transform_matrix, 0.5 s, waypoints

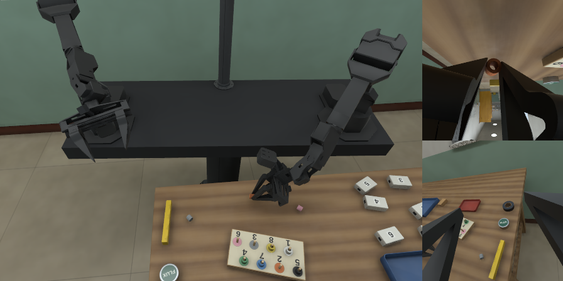R 430 -285 1107, 85 43 -29, 44 -90 -6, 66. L 387 65 846, 4 -68 -73, 97 -15 20, 14. Camera 790 -69 1525, -68 1 -73, 1 100 0
right matrix: 0.289 0.436 0.852 0.430 0.074 -0.898 0.434 -0.285 0.954 -0.063 -0.292 1.107; gripper: 0.066
left matrix: 0.249 0.968 0.042 0.387 0.715 -0.154 -0.682 0.065 -0.653 0.200 -0.730 0.846; gripper: 0.014

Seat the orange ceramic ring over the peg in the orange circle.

right matrix: 0.288 0.438 0.851 0.430 0.074 -0.897 0.436 -0.285 0.955 -0.063 -0.291 1.107
left matrix: 0.657 0.647 0.387 0.459 0.744 -0.476 -0.469 0.084 -0.119 0.596 -0.794 0.882; gripper: 0.004
